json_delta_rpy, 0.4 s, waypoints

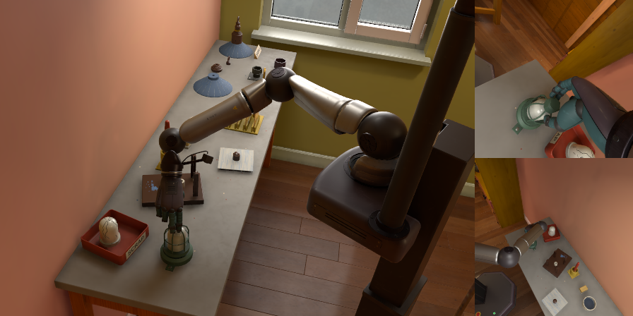R 477 280 136, 1 0 -100, -69 73 0, 40, tips 15 19 124, 24 74 125, 7 75 125, -10 40 65, -21 39 59. Base. Camera -237 965 1134, 48 -64 -61, -76 -64 7

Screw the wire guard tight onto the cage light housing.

{"arm": {"position": {"x": -1.3, "y": 0.8, "z": -0.3}, "rotation": {"roll": -0.1, "pitch": 0.5, "yaw": 58.2}, "thumb": {"thumb_x": -0.4, "thumb_y": -0.6, "thumb_z": 0.0}, "index": {"index_x": 0.0, "index_y": -0.1, "index_z": 0.0}, "middle": {"middle_x": 0.0, "middle_y": 0.6, "middle_z": 0.1}, "ring": {"ring_x": 0.1, "ring_y": 0.1, "ring_z": 0.5}, "little": {"little_x": 0.4, "little_y": 0.1, "little_z": 0.3}}, "base": {"forward": 0.0, "left": 0.1, "turn_left": 0.0}}
